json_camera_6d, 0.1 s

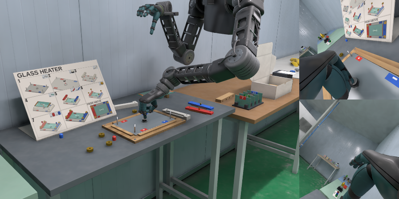R -8 -351 1375, -32 87 -38, -31 -48 -82, 96, tips 15 -12 123, 21 106 124, 4 106 125, -13 107 122. L -20 78 1366, -13 96 25, 89 0 45, 0, tips 22 -44 80, 18 -45 124, 6 -43 75, -10 -40 66. Base. Camera 546, 0 -95 -31
{"right": {"position": [-0.008, -0.351, 1.375], "rotation": [0.898, 0.144, -0.416, -0.305, -0.477, -0.824], "gripper": 0.096, "thumb": [0.015, -0.012, 0.123], "index": [0.021, 0.106, 0.124], "middle": [0.004, 0.106, 0.125], "ring": [-0.013, 0.107, 0.122]}, "left": {"position": [-0.020, 0.078, 1.366], "rotation": [-0.435, -0.287, 0.854, 0.891, 0.002, 0.455], "gripper": 0.000, "thumb": [0.022, -0.044, 0.080], "index": [0.018, -0.045, 0.124], "middle": [0.006, -0.043, 0.075], "ring": [-0.010, -0.040, 0.066]}, "base": [0.000, 0.000, 0.000]}

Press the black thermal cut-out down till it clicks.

{"right": {"position": [-0.008, -0.351, 1.376], "rotation": [0.898, 0.144, -0.416, -0.306, -0.476, -0.824], "gripper": 0.096, "thumb": [0.015, -0.012, 0.123], "index": [0.021, 0.106, 0.124], "middle": [0.004, 0.106, 0.125], "ring": [-0.013, 0.107, 0.122]}, "left": {"position": [-0.015, 0.092, 1.372], "rotation": [-0.435, -0.283, 0.855, 0.892, -0.004, 0.453], "gripper": 0.000, "thumb": [0.021, -0.044, 0.080], "index": [0.018, -0.048, 0.125], "middle": [0.006, -0.044, 0.075], "ring": [-0.010, -0.040, 0.066]}, "base": [0.000, 0.000, 0.000]}
